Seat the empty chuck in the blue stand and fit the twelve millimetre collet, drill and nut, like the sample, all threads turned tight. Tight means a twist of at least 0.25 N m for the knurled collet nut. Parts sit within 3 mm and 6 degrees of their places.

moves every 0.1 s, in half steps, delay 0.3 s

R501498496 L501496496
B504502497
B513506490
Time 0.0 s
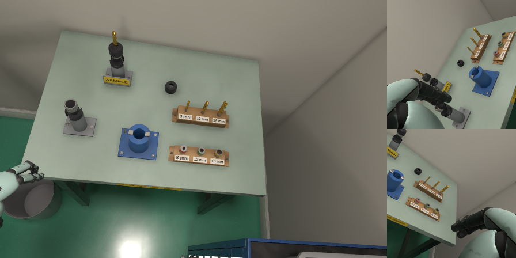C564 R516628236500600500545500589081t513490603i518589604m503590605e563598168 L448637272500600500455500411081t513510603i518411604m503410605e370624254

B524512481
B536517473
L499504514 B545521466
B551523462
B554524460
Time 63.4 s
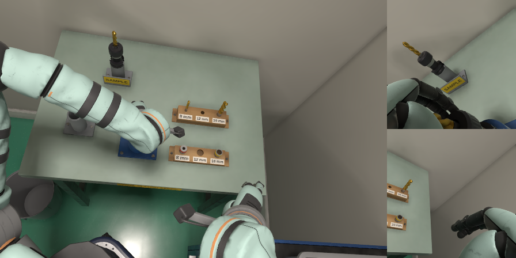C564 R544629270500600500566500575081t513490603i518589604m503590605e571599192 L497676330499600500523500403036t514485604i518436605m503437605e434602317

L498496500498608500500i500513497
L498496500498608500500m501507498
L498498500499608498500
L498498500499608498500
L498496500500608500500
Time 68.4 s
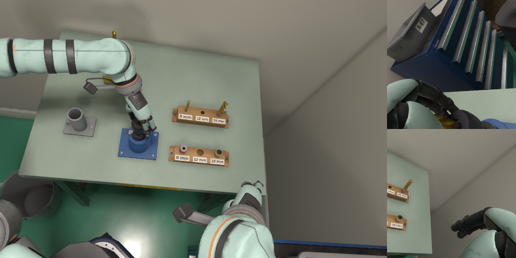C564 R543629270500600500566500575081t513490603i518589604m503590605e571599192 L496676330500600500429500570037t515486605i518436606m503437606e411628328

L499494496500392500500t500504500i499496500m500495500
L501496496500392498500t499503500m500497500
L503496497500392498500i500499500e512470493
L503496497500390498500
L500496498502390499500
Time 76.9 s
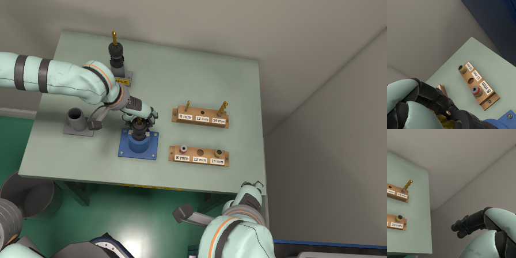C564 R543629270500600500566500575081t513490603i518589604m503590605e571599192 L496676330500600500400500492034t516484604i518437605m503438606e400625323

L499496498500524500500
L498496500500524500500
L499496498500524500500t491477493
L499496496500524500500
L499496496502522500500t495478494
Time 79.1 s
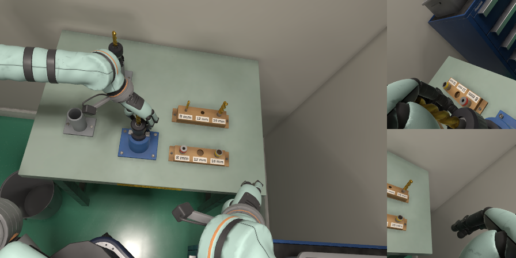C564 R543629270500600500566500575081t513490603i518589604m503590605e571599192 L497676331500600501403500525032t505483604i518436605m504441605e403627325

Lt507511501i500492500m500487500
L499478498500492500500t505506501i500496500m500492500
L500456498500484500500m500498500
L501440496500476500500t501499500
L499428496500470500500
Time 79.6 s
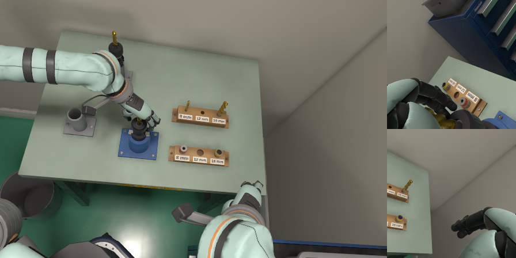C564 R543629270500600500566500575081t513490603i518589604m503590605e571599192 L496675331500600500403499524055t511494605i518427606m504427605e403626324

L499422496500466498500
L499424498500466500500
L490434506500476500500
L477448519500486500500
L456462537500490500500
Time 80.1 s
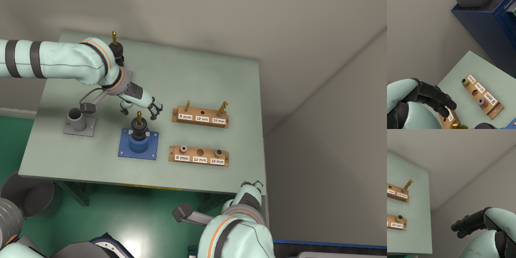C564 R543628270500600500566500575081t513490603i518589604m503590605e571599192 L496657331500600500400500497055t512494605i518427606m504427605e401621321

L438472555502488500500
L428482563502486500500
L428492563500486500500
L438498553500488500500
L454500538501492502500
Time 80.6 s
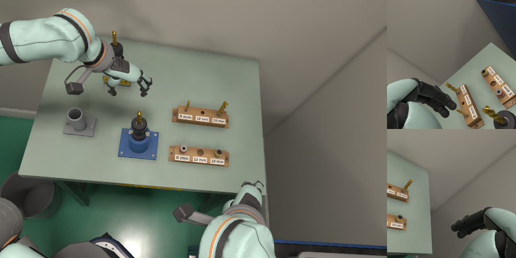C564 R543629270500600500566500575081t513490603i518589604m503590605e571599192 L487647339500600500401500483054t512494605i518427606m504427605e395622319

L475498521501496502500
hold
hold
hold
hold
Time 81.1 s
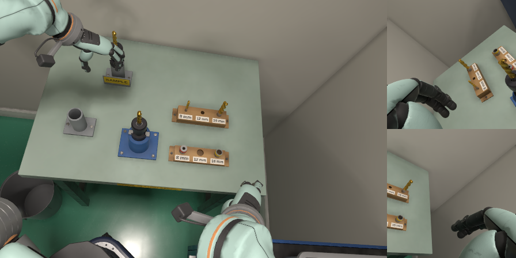C564 R543629270500600500566500575081t513490603i518589604m503590605e571599192 L472647353500600500403500474054t512494605i518427606m504427605e388625315

hold
hold
hold
hold
hold
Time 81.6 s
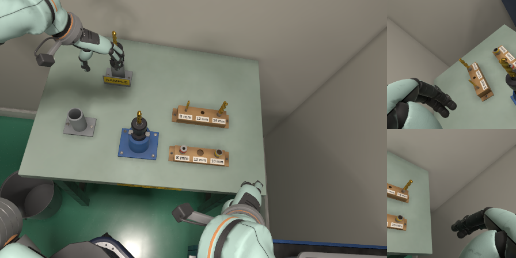C564 R543628270500600500566500575081t513490603i518589604m503590605e571599192 L472647352500600500403500474054t512494605i518427606m504427605e388625315

hold
hold
hold
hold
hold
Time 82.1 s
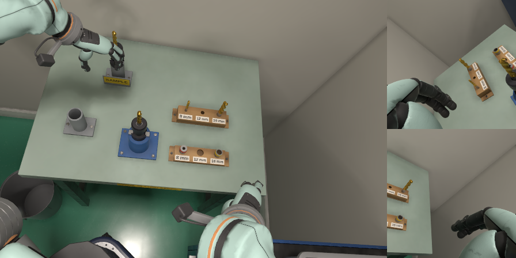C564 R543629270500600500566500575081t513490603i518589604m503590605e571599192 L472647352500600500403500474054t512494605i518427606m504427605e388625315

done
